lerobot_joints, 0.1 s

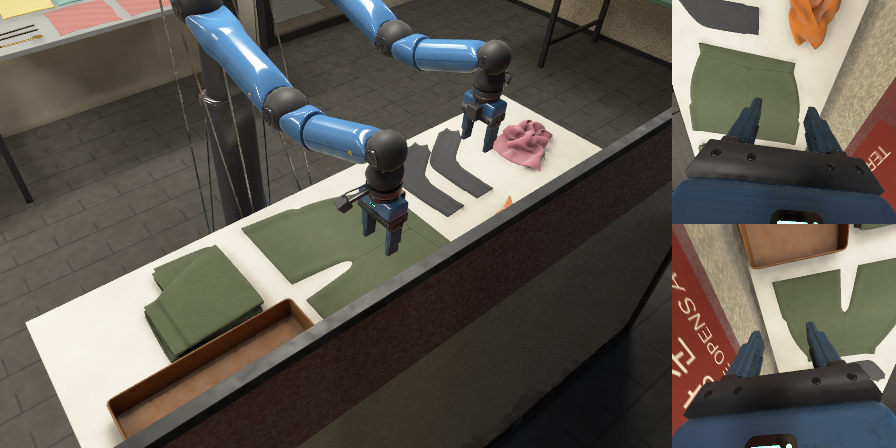R joints 13 64 45 0 -109 -88, 718 -365 409, 0 0 -100, -97 26 0, 60. L joints -13 63 47 0 -110 -92, 714 71 407, 0 0 -100, 97 -26 0, 60. Torso joints 826. Base. Camera 1151 -1078 1246, -44 57 -69, 79 61 0
{"right_j1.pos": 13.2, "right_j2.pos": 64.2, "right_j3.pos": 44.6, "right_j4.pos": 0.0, "right_j5.pos": -108.9, "right_j6.pos": -88.2, "right_grip.pos": 64, "left_j1.pos": -12.9, "left_j2.pos": 63.0, "left_j3.pos": 46.9, "left_j4.pos": -0.1, "left_j5.pos": -110.1, "left_j6.pos": -92.0, "left_grip.pos": 64, "t1.pos": 825.7, "forward.pos": 0.0, "left.pos": 0.0, "turn_left.pos": 0.0}

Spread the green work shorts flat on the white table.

{"right_j1.pos": 13.1, "right_j2.pos": 64.4, "right_j3.pos": 44.9, "right_j4.pos": -0.1, "right_j5.pos": -109.4, "right_j6.pos": -88.2, "right_grip.pos": 64, "left_j1.pos": -12.9, "left_j2.pos": 63.3, "left_j3.pos": 46.9, "left_j4.pos": -0.1, "left_j5.pos": -110.4, "left_j6.pos": -92.0, "left_grip.pos": 64, "t1.pos": 809.2, "forward.pos": 0.0, "left.pos": -0.1, "turn_left.pos": 0.0}
